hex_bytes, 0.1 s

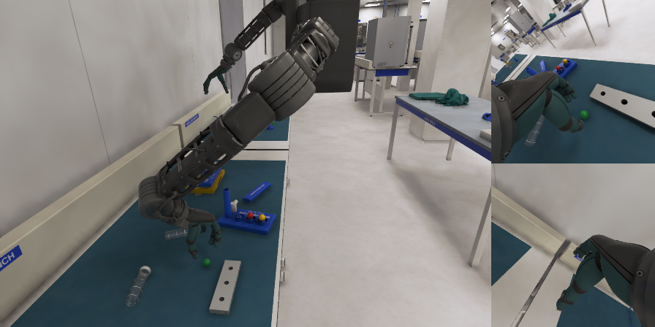R -171 227 1591, 0 100 0, -99 0 15, 96, tips 15 -12 123, 21 106 124, 4 106 125, -13 107 122. L -136 494 625, -1 100 0, -64 0 -77, 49, tips 15 -15 125, 24 -79 125, 6 -79 126, -10 -40 66. Base. Camera 555, -2 38 92, 100 5 0

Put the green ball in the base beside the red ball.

8008008008008008000008008008008008008008008008008008008008017FA86C8008008009708017F480080080E80080081C800800800800800800800
